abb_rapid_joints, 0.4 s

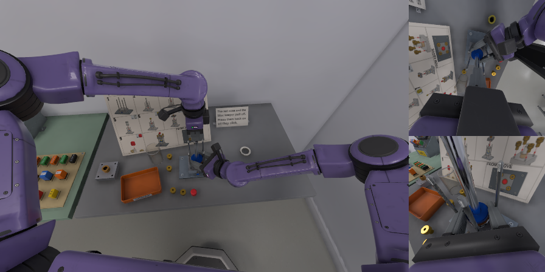R joints 90 23 52 106 -33 32 110, 489 77 68, 50 74 -45, 83 -56 0, 48. L joints 124 24 56 99 -38 -82 5, 489 77 212, 1 0 -100, -98 -19 -1, 0. Torso joints 822. Base. Head 6 51. Camera 124 8 682, 62 6 -78, 10 -99 0
T_ROB_R: MoveAbsJ [89.6,23.5,51.6,106.3,-32.6,32.5,109.9], vmax, fine, tool0;
T_ROB_R: g_MoveTo 47.9;
T_ROB_L: MoveAbsJ [123.6,23.7,56.0,98.8,-37.5,-81.7,4.7], vmax, fine, tool0;
T_ROB_L: g_MoveTo 0.0;
Set_torso [821.8];
Set_base [0.0,0.0,0.0];
Set_head [5.9,51.5];

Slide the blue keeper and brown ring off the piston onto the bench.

T_ROB_R: MoveAbsJ [94.4,22.8,50.0,108.5,-30.4,32.7,111.5], vmax, fine, tool0;
T_ROB_R: g_MoveTo 38.1;
T_ROB_L: MoveAbsJ [123.4,23.6,55.9,98.5,-37.4,-81.7,4.6], vmax, fine, tool0;
T_ROB_L: g_MoveTo 0.3;
Set_torso [819.8];
Set_base [-0.1,-0.1,0.0];
